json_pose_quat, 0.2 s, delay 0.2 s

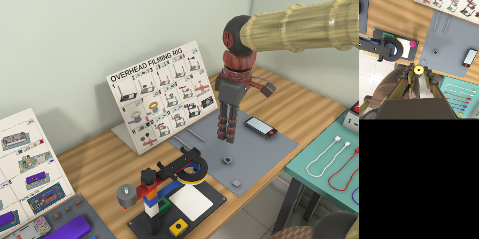R 396 -71 245, 1 -1 -100, 32 -95 1, 26. Base. Camera 32 440 795, 57 -52 -64, -67 -74 0
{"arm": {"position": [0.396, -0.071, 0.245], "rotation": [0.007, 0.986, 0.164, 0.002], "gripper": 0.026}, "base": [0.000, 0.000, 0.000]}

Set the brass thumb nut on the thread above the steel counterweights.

{"arm": {"position": [0.403, 0.030, 0.283], "rotation": [-0.002, 0.912, 0.409, 0.002], "gripper": 0.016}}
